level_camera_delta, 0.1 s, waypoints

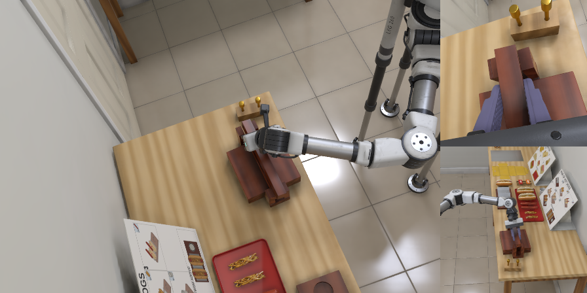R -90 1341 723, -34 79 51, 92 16 36, 27. Base. Camera 1456, -13 88 46, 99 14 0

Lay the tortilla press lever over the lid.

R499502500503501492473 B500500500
